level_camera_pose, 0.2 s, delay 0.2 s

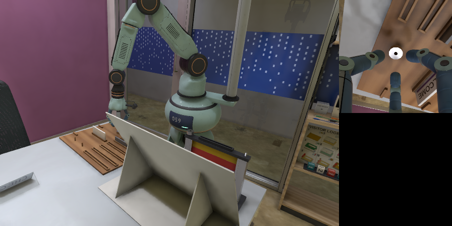R -233 434 964, 0 100 1, -71 1 -71, 37, tips 0 -27 146, 23 13 146, -23 13 147. Base. Camera 491, 2 34 94, 100 -7 0
R442609491500600501429501429037t500500500i500500500m500500500 B500500500

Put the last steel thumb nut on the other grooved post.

R442616491500600501429501429037t500501500
